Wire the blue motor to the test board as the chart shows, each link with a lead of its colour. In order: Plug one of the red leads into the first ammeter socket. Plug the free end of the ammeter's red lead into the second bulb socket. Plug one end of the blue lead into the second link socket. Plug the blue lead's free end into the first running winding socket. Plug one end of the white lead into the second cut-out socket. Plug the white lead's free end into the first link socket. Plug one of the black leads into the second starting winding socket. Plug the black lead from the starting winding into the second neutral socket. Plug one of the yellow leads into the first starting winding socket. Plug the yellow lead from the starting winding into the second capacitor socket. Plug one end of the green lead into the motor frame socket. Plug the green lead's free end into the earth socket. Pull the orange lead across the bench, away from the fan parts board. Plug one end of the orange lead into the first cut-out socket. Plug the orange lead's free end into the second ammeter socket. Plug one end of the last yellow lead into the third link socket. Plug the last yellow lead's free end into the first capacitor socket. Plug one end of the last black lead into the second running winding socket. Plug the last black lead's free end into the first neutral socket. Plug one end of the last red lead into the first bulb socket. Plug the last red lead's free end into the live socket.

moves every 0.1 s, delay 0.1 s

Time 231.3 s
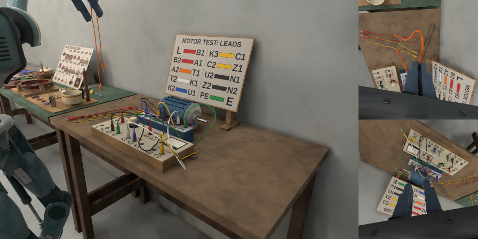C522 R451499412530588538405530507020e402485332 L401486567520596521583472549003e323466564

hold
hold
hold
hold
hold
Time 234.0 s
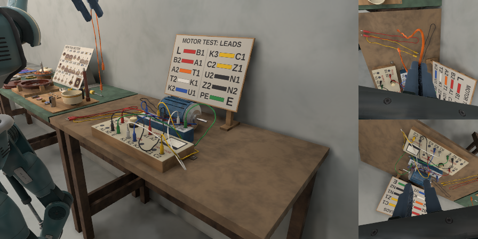C522 R451499412530588538405530507020e402485332 L401489565520596522582472550003e322466564

L496512487499496499500
L496512487499495499500
L496512487499495499500
L496512487499495499500
L497512487499495499500
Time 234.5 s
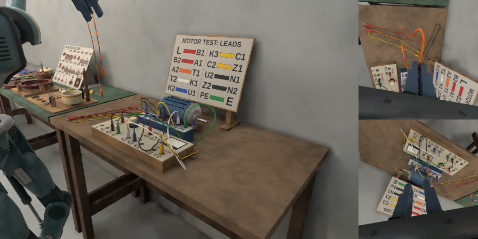C522 R451499412530588538405530507020e402485332 L399495559520595522577470557003e320468565

L497512487499495499500
L496512487499495499500
L496511487499495499500
L496512489500496499500
L498516493500496499500
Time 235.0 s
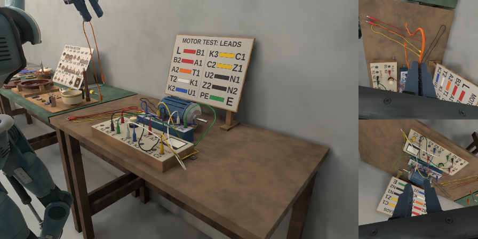C522 R451499412530588538405530507020e402485332 L397501552520595523571469564003e318468564

L501522500499495499500
L505536508499495499500
L508549514499495499500e501518513
L511555521499495498500e503519512
L514554527500496498500e506517511
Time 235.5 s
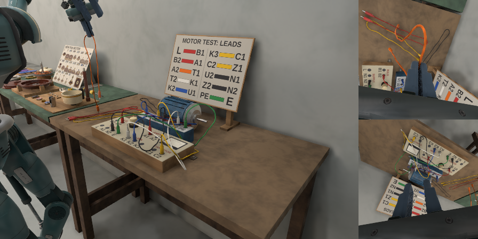C522 R451499412530588538405530507020e402485332 L399520555520595524564469571003e318473568

L517552532500496498500
L519549535500495499500
L520547538500495499500
L521546541500495498500
L522546542500495498500
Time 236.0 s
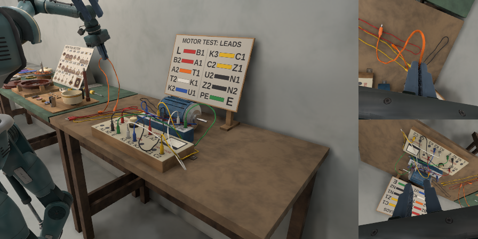C522 R451499412530588538405530507020e402485332 L408548573520595525557468576003e324483574

L522545542500495498500
L522545542500495498500
L522545542500495499500
L522546542501495499500
L522545542501495498500
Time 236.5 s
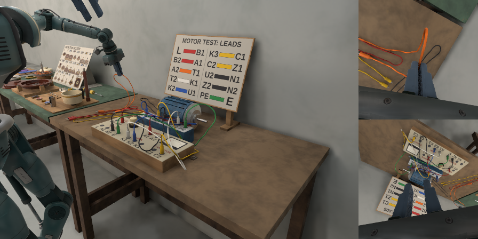C522 R451499412530588538405530507020e402485332 L421575598520595526548468582003e337506582

L522544542500495498500
L522544543500495498500
L522545543501496498500
L522544543501497499500
L520540540
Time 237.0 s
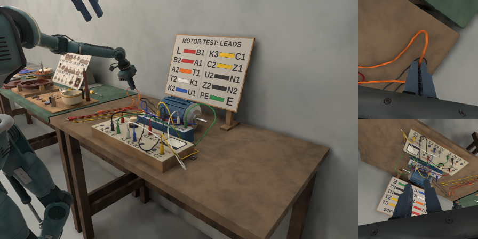C522 R451499412530588538405530507020e402485332 L431597618521594527541467585003e348529580

L517533534501499500500
L512523525
L506514515
L501506508
L500502503
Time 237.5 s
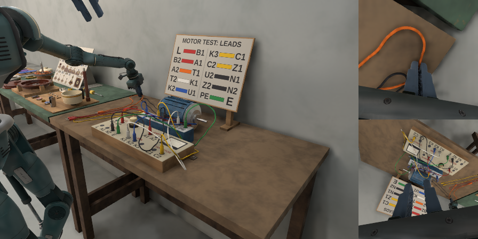C522 R451499412530588538405530507020e402485332 L438611631520594527541467585003e369542571

hold
hold
hold
hold
L500500500500500500517
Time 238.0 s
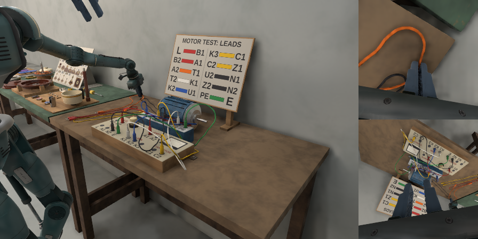C522 R451499412530588538405530507020e402485332 L438611631520594527540467585003e370542571

hold
hold
hold
L499497499
L499490499
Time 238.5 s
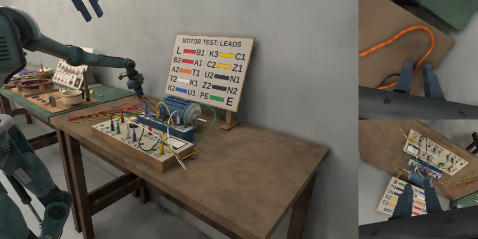C522 R451499412530588538405530507020e402485332 L438611631520594527541467585020e369542571

L499477498
L497462495
L493453488498498501500
L488451479495494504500
L485456470491489508500
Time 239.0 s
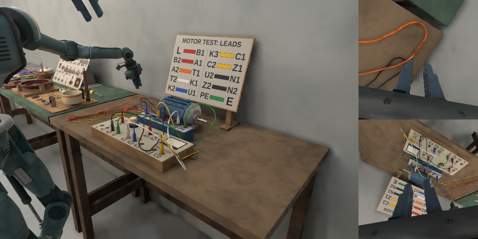C522 R451499412530588538405530507020e402485332 L436593627519595526539468587020e361536576

L481464462487484512500
L477472455485480514500
L475480451485479516500
L474486449486479518500e504498499
L474490447487479519500e504497500
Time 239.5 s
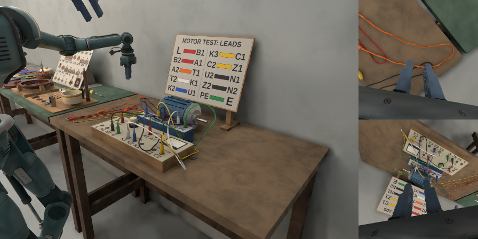C522 R451499412530588538405530507020e402485332 L424577604490599505512496599020e359530578

L474494447489479519500e502495501
L474499447490479520500e501492502
L474506449491479522500e501492501
L476518453492480523500e506498499
L480530459493481524500e511507495
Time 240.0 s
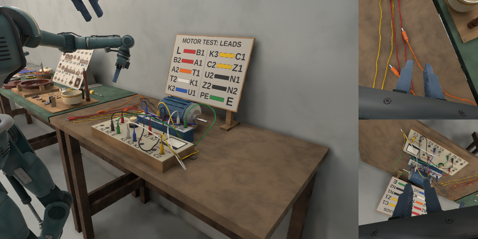C522 R451499412530588538405530507020e402485332 L410578574456586476468510594020e360527579

L484540468494482524500e518517491
L489542479496484522500e523520488
L494538488498489518500e524519486
L497530494499493512500e521513488
L498520497
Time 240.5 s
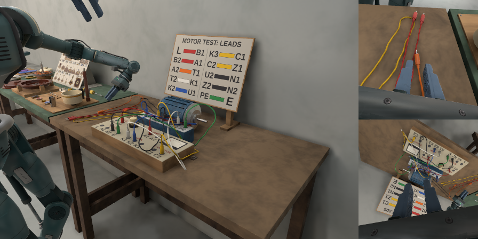C522 R451499412530588538405530507020e402485332 L405597564437565458445500583020e369535574

L499511500
hold
hold
hold
L492501495500493500500
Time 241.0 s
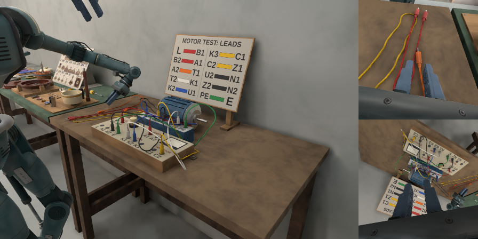C522 R451499412530588538405530507020e402485332 L404601564437564457443500582020e372537572

L483503490500486500500
L479509488500483500500
L481515489500484500500
L489518493500490500500
L496516498
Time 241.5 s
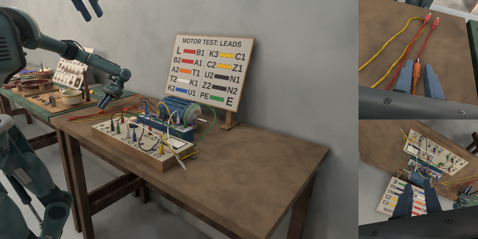C522 R451499412530588538405530507020e402485332 L396606559448564443425499567020e360535576

L500512499
L500509500
hold
L500504500
hold
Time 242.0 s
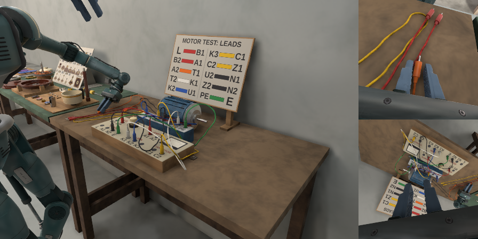C522 R451499412530587538405530507020e402485332 L396610558449564442425500566020e361537575

hold
L500504500501500500480
hold
hold
hold
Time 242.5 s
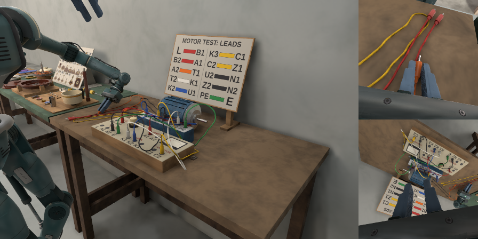C522 R451499411530588538405530507020e402485332 L396610558450564442424500566011e361537575

L498502502
L498494502
L498482502
L502463499504500497500
L506448495508500493500
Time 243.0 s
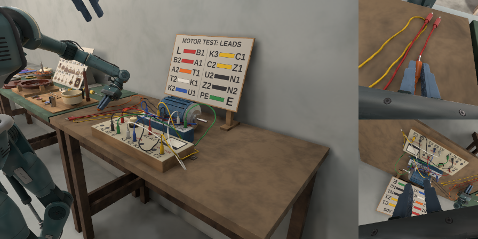C522 R451499412530588538405530507020e402485333 L396605558450565443425499566011e359535577

L511442490512500489500
L517444485515500486500
L526452478517500484500
L535461472517500484500
L543474467517500484500e526504496
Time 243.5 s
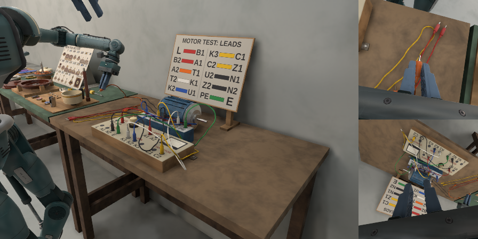C522 R451499412530588538405530507020e402485333 L406576550468588465425499566011e349520581

L548487463517500484500
L550496461518500484500
L550500461518500484500
L551501461517500483500
L551502461517500483500
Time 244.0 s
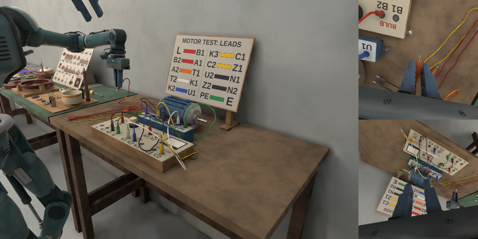C522 R451499412530588538405530507020e402485332 L433571531496600498425498566011e371526575

L551502462518500483500
L551502462518500483500e550505459
L551502462518500483500e548500454
L551502463518500484500
L551504463518500484500
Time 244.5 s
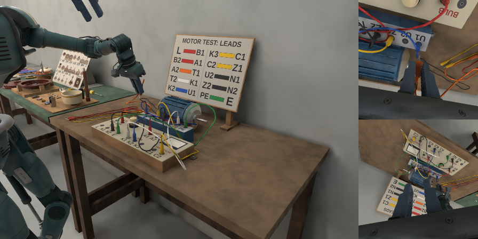C522 R451499412530588538405530507020e402485332 L461572510526591531424499565011e399530555

L551507464518500484500
L549515466515501487500
L545522470510501490500
L534529480506501495500e509507458
L521532490
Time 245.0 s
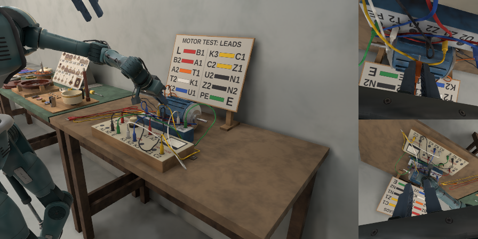C522 R451499412530588538405530507020e402485332 L487579492545571553424500565011e416532524

L511527498500500500500
L504519502
L501510502
hold
hold
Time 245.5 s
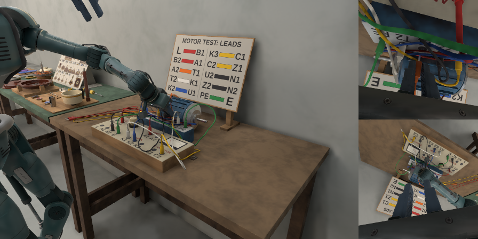C522 R451499412530588538405530507020e402485332 L491588491546571554424500565011e416536516

hold
hold
L500501501
L500501501
L500501501
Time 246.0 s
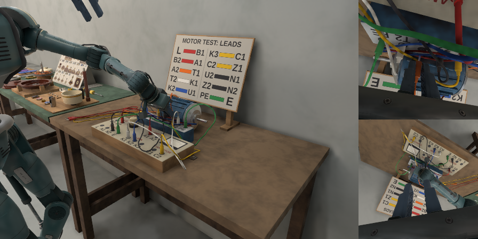C522 R451499412530588538405530507020e402485332 L491589491546571554424499565011e416536516

hold
hold
hold
hold
L503501504
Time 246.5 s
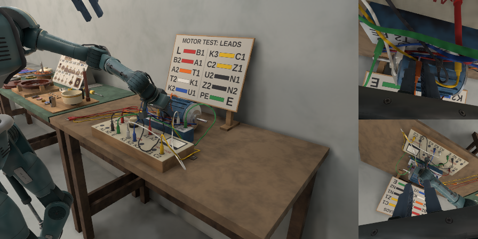C522 R451499412530588538405530507020e402485332 L491589491546571554424499565011e416536516

L506503507
L506506506
L503507502
L500505500
L499503499
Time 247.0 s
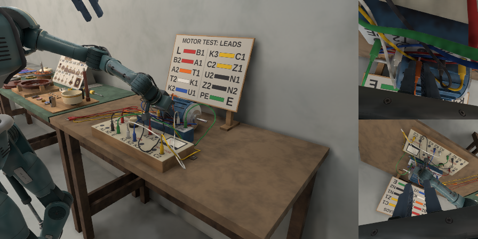C522 R451499412530588538405530507020e402485332 L493591493546571554424499565011e416537515

L496501496
L493500492
L489500489
L487500487
L488500487
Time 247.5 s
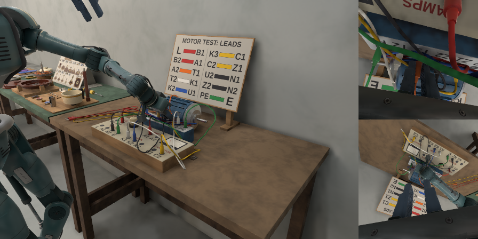C522 R451499412530588538405530507020e402485332 L490592490546571554424500565011e416538515

L489500488
L492500492
L497500497
L505500504e501496501
L511500511e502494503
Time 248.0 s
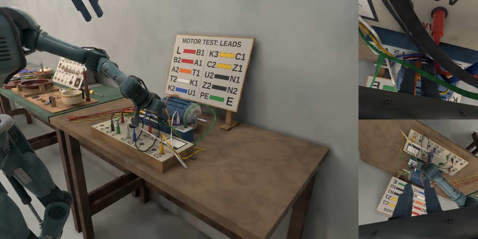C522 R451499412530588538405530507020e402485332 L487592486546571554424499565011e416538514

L513499514
L512499514
L508497509
L504496504
L501497501
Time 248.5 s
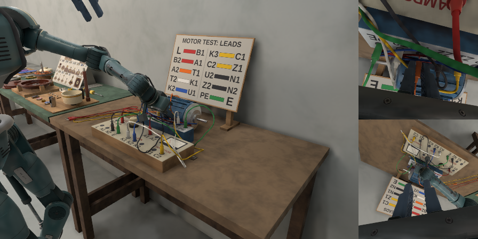C522 R451499412530588538405530507020e402485332 L491591491546571554424499565011e416537516

hold
hold
hold
hold
hold
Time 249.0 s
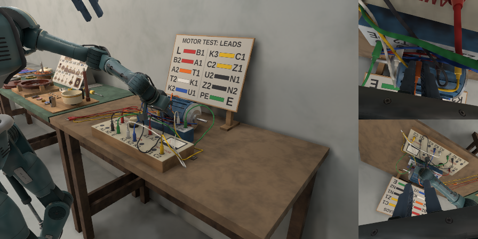C522 R451499412530588538405530507020e402485332 L491590492546571554424499565011e416537516

L503500504
L506501507500500501500
L505503506
L502504501
L500504499
